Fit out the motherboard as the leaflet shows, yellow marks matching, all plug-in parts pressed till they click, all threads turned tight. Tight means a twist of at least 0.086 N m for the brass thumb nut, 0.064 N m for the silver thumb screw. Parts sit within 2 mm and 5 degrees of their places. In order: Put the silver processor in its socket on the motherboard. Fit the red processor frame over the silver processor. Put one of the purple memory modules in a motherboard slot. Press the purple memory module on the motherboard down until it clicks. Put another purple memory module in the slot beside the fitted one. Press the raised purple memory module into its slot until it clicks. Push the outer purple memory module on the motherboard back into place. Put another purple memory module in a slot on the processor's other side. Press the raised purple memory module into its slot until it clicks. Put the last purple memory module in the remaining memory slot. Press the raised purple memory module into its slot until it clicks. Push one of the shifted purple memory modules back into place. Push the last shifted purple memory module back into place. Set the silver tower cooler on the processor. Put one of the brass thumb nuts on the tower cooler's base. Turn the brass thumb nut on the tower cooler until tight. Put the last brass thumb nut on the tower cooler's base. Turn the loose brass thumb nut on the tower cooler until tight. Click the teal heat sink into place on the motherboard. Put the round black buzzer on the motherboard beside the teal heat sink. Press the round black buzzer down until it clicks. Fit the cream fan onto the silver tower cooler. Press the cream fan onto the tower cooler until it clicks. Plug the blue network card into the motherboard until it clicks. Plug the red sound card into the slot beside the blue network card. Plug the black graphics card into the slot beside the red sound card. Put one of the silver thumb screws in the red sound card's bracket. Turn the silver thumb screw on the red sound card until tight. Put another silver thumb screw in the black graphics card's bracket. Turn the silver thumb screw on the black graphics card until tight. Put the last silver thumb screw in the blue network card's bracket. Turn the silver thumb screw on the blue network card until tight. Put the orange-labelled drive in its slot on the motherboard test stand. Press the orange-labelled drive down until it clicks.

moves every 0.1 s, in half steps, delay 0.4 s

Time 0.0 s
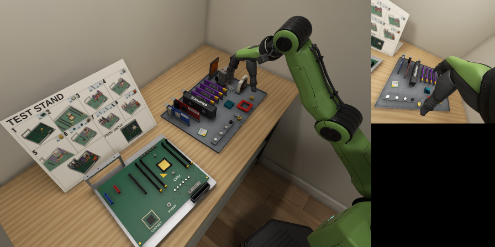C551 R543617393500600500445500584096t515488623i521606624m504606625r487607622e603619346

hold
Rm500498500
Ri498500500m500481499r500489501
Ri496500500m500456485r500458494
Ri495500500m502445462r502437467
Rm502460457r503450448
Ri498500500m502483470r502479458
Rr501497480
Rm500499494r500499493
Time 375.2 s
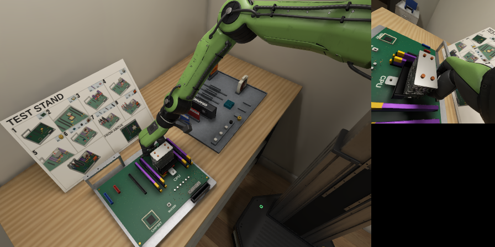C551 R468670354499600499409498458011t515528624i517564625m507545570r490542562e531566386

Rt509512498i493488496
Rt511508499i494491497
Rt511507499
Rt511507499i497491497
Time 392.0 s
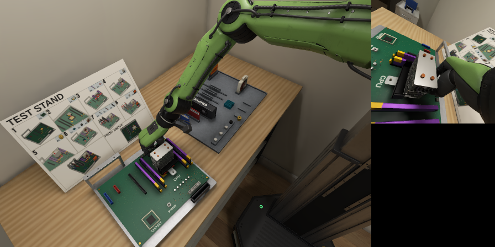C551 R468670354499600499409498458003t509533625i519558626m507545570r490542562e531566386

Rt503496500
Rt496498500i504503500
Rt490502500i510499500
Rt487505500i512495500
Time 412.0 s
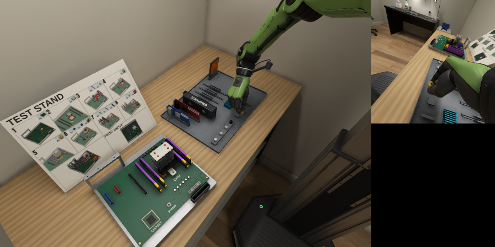C551 R554666403522595480432500426004t515533625i515561626m506545564r490543557e577560402

R500430502472494493500t502511497i502488496
R498424500472492493500t501512496i502488496
R500420500472492493500t501513496i502488496
R500424502474492493500
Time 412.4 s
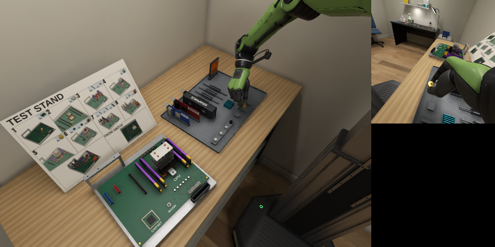C551 R554656403526590466435491425004t515534625i515561626m506545563r490543557e575559402

R500452500482494493500i502487496
R500482498
Rt501511497i502489497
Rt500507498i501493498
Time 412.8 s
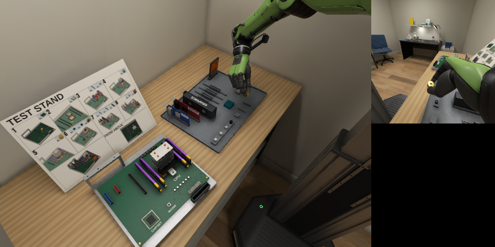C551 R554640404533581452438480424004t516534624i516561625m506545563r490543556e572558402

Rt500505498i501494498m500500501r500499501
Rm500500502r500499502
R500500498m500500503
R500502498r500499502
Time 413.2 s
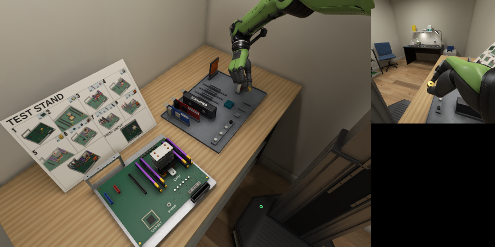C551 R554636404536577448439477424004t516534625i516561626m506545563r490543556e570557402

hold
hold
hold
B502500501
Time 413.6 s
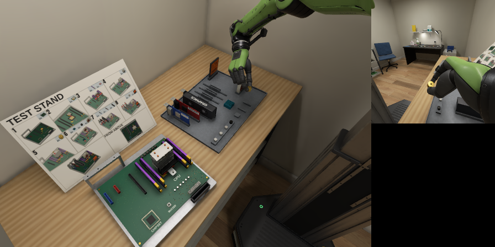C551 R554636403536577448439477424005t515533624i516561625m506544565r490542557e570557402

B508500503
R500498498 B516500508
B524500514
B532501520
B540501523
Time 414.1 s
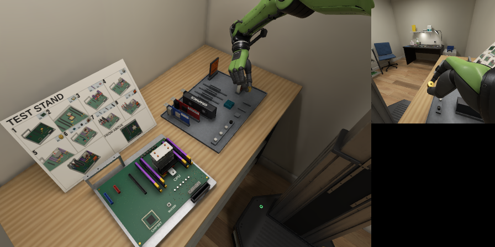C551 R554636403536577448439477424005t515533624i516561625m506544565r490542558e570558402

B547501525
R498500496 B553502527
B559502531
B564503531
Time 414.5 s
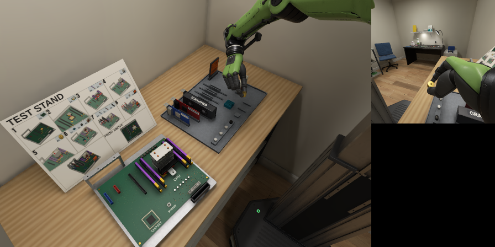C551 R546636394537577448441477423005t515533624i516561625m506544565r490542558e562558393

B567503532
B570503533
B572503532
R502498498 B573503533
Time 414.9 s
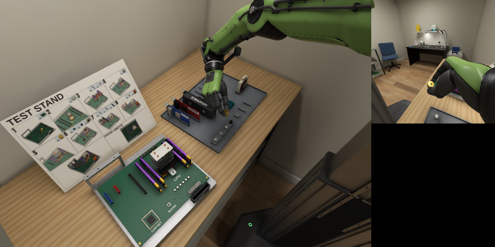C551 R527636370541577451447477418005t515533624i516561625m506544565r490542558e543558370

B572503532
B571503531
B568503529
B565502528
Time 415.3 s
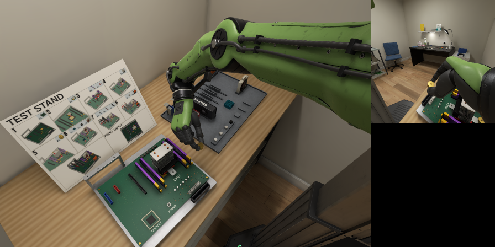C551 R504636335546577456455477414005t515533624i516561625m506544565r490542559e520558338

B561502526
B556502525
B550502522
B543501518
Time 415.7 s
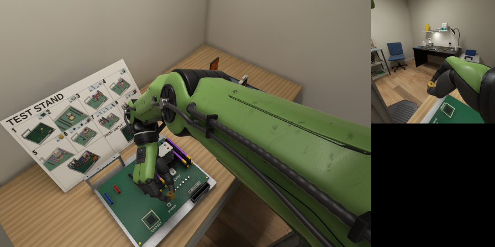C551 R484636298550577461464477410005t515533624i516561625m506544565r490542559e500557302

R502500504 B536501514
B528501512
B520501508
B511501504
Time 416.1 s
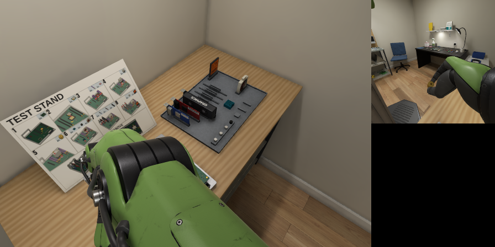C551 R471636267553577465471477407005t515533624i516561625m506544565r490542559e486557273

B504501500
B500501496
B500501488
R502498500 B501501480
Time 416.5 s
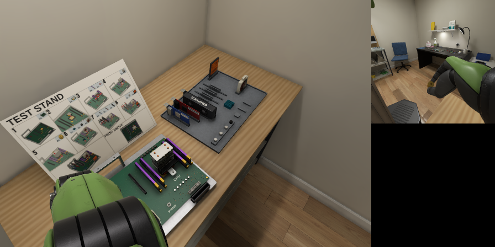C551 R465636251554577467475477406005t515533624i516561625m506544565r490542559e480557257

R502498498 B501501471
Rt501506499 B501501462
B502501455
R502500504 B502501448
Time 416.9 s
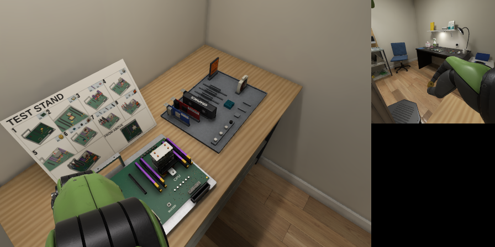C551 R466636253553577466473477406005t515533624i516561625m506544565r490542559e481557258

B502501441
B503501435
B504501430
B503501426
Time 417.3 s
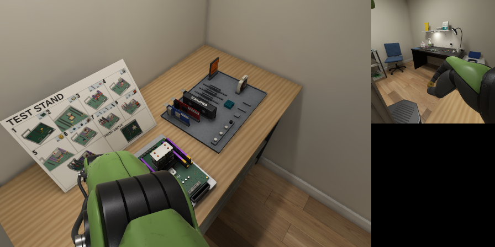C551 R472636263549577460463477410005t516533625i516561625m506544565r490542559e488557266

B503501422
B504501418
B504501416
B504501413
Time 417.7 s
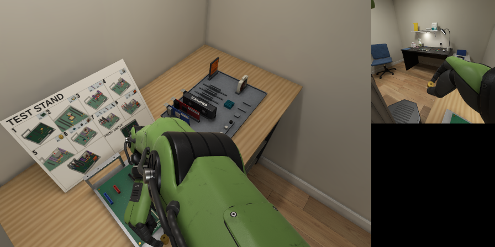C551 R486636280541577452447477418005t516533625i516561625m506544565r490542559e502557280

R502498500 B504501414
B504501413
B504501415
R500500498 B504501416
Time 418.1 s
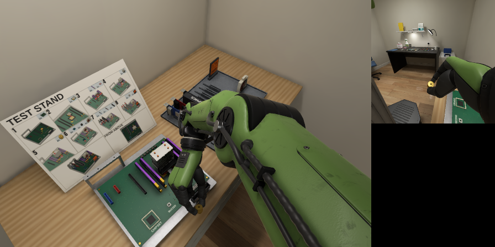C551 R507636297529577443430477433005t516533625i516561625m506544565r490542559e523557293

B504501419
B504501423
B504501428
B504501431
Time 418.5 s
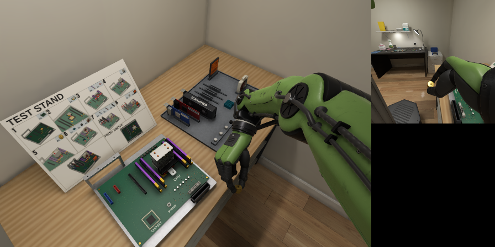C551 R534636309514577438415477452005t516533625i516561625m506544565r490542559e548557301

B503501437
B503501444
B503501452
R498500500 B503501459
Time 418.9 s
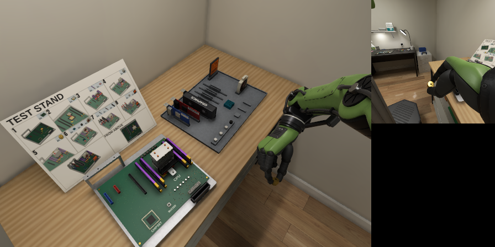C551 R559636313499577437407477473005t516533625i516561625m506544565r490542559e571557303

B502501466
B502502475
B501502483
R496498500 B501502491
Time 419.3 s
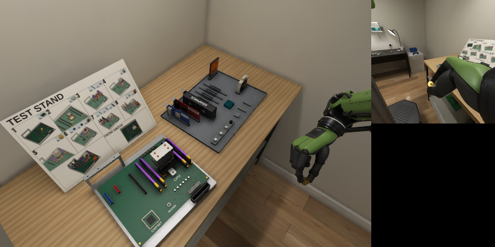C551 R578636313489577438403477489005t516533625i516561625m506544565r490542559e588557301

hold
hold
hold
hold
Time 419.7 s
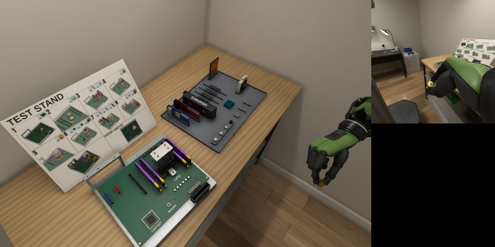C551 R587636312484577439403477497005t516533625i516561625m506544565r490542559e597558299

R502500498
hold
hold
R494502504500500498500 B500500500
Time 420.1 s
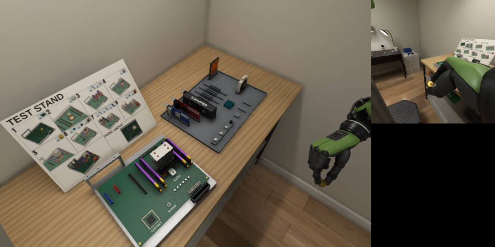C551 R587636312484577439403477497005t516533625i516561625m506544565r490542559e597557299

R468510531499506486500
R437516557497512474500
R421520570497516470500
R415522570501520470500t502508498
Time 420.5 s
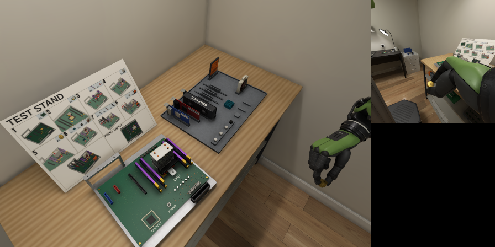C551 R587636312484577439403477497005t516533625i516561625m506544565r490542559e597557299

R415522568503522474500t502509498i501492498m500500499r500501499
R417520564505524476500t502511497i501491497m500500498r500501498
R419518562507526480500t501511497i501489497
R417518560507528482500t501512496i502488496
